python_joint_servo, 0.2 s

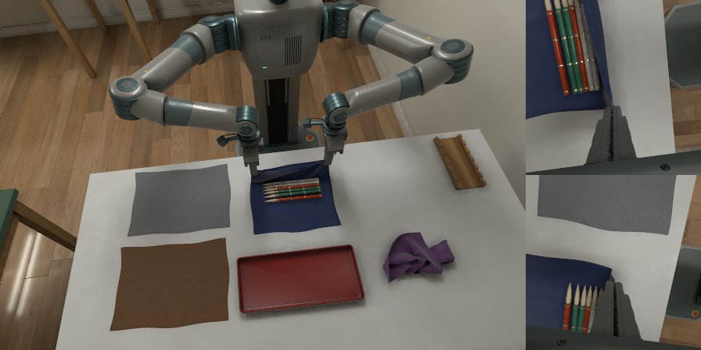R joints 104 38 -105 121 -87 78 -7, 520 -156 935, 5 0 -100, -100 2 -5, 2. L joints 105 31 -106 120 94 -77 -5, 519 110 941, 6 0 -100, -100 2 -6, 2. Torso joints 663. Base. Camera 1136 -133 1934, -51 1 -86, 11 99 -6
right.servo_j([1.816, 0.660, -1.837, 2.117, -1.521, 1.369, -0.122])
right.gripper.move(0.002)
left.servo_j([1.841, 0.548, -1.847, 2.086, 1.649, -1.336, -0.085])
left.gripper.move(0.002)
torso.move(0.663)
base.move(0.000, 0.000, 0.000)

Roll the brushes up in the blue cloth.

right.servo_j([1.823, 0.672, -1.861, 2.227, -1.610, 1.344, -0.010])
right.gripper.move(0.001)
left.servo_j([1.842, 0.555, -1.862, 2.202, 1.558, -1.322, 0.039])
left.gripper.move(0.001)
